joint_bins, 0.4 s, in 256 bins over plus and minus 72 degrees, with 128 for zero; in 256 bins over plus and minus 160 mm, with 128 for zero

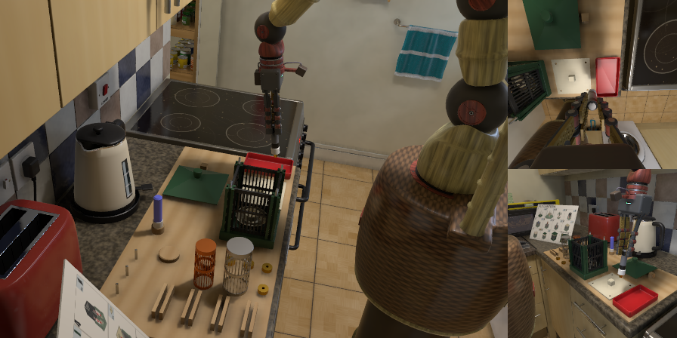R joints 9 14 34 95 -5 46 -21, 516 -92 1106, -17 -3 -99, 27 -96 -1, 18. Torso joints 421. Camera 115 1074 1738, 30 -79 -54, -90 -42 11

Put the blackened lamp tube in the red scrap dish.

132 135 128 122 125 129 127 17 128
